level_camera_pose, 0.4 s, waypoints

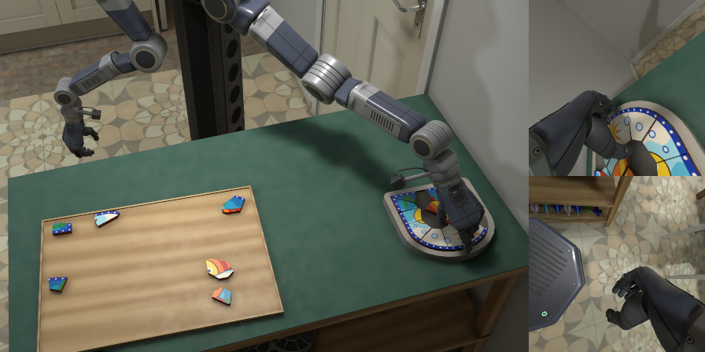R -583 1440 1470, 27 83 49, -40 56 -72, 32, tips 15 23 124, 21 70 125, 4 70 125, -12 70 122, -28 73 109. L 406 1127 852, 18 98 8, -43 1 90, 49, tips 15 -3 124, 15 -90 125, 6 -44 74, -10 -41 64, -21 -39 59. Base. Camera 1984, -1 74 68, 100 2 0
R354860618527583549460556428032t500500500i500500500m500500500r500500500l500500500 L601782463518598508457501590049t500500500i500500500m500500500r500500500l500500500 B500500500

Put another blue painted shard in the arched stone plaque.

R354860618527583549460556428031t500499500 L601779463518598508457501590048t500498500i500502500r500501501l501500501
